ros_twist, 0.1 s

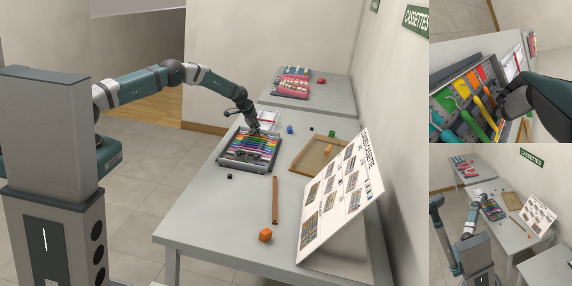R 683 -487 31, -10 -47 -88, 100 -3 -9, 4, tips 15 33 125, 15 61 126, 6 43 71. Base. Camera -864 -641 656, 89 20 -41, 25 -97 7

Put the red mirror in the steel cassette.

twist: {linear: {x: 0.000, y: 0.002, z: 0.046}, angular: {x: 0.00, y: 0.00, z: 0.00}}
gripper: {position: 0.004}
thumb: {thumb_x: 0.000, thumb_y: 0.000, thumb_z: 0.000}
index: {index_x: 0.000, index_y: 0.000, index_z: 0.000}
middle: {middle_x: 0.000, middle_y: -0.003, middle_z: 0.012}
cmd_vel: {linear: {x: 0.000, y: 0.000}, angular: {z: 0.00}}
